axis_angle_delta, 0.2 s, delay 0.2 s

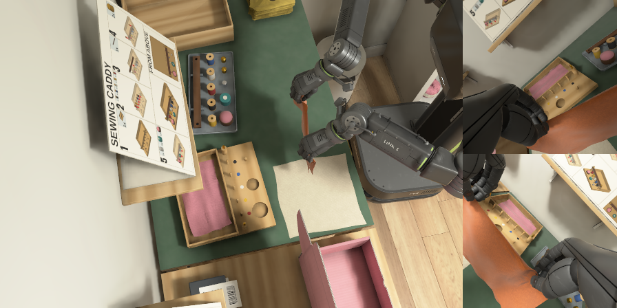R 584 86 225, 4 0 -100, 98 17 4, 0, tips 13 37 102, 17 49 105, 3 49 105, -10 45 102, -24 47 91. L 593 252 223, 4 1 -100, -99 -17 -4, 0, tips 13 -37 102, 17 -49 104, 3 -50 105, -11 -46 102, -24 -48 92. Base. Camera 819 713 1458, 0 -36 -93, -99 11 -4

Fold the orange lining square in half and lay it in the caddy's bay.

right position: 0.4 0.0 -0.2; rotation: -0.05 1.00 -0.04 0.2; thumb: 0.0 0.5 -0.2; index: 0.0 -0.4 -0.1; middle: 0.0 -0.2 -0.1; ring: 0.0 0.0 0.0; little: 0.0 0.0 0.0
left position: 0.4 0.0 -0.2; rotation: 0.00 1.00 -0.02 0.2; gripper: 0.0; thumb: 0.0 -0.5 -0.2; index: 0.1 0.3 -0.1; middle: 0.0 0.1 0.0; ring: 0.0 0.0 0.0; little: 0.0 0.0 0.0
base: 7.0 -0.5 2.9
